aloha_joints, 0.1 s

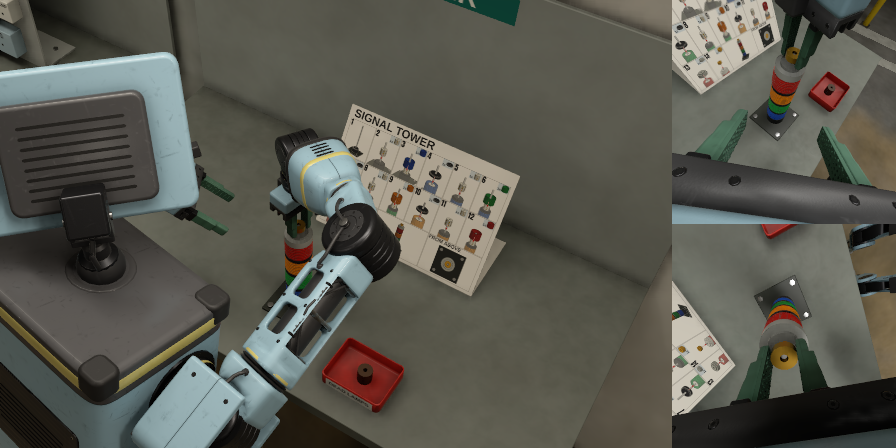R joints 124 4 -115 80 118 -73 160, 473 13 262, 0 0 -100, -100 7 0, 27. L joints 47 49 -28 142 65 -76 17, 382 131 290, 47 -61 -64, -79 -62 1, 80. Torso joints 503. Base. Camera -337 -739 1521, 51 42 -75, 65 -76 3
[0.828, 0.847, -0.497, 2.475, 1.126, -1.328, 0.294, 0.73, 2.170, 0.077, -2.004, 1.397, 2.061, -1.281, 2.800, 0.25, 0.503, 0.000, 0.000, 0.000]

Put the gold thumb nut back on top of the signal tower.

[0.822, 0.848, -0.498, 2.474, 1.125, -1.325, 0.292, 0.73, 2.173, 0.068, -2.025, 1.390, 2.081, -1.273, 2.787, 0.38, 0.504, 0.000, 0.000, 0.000]
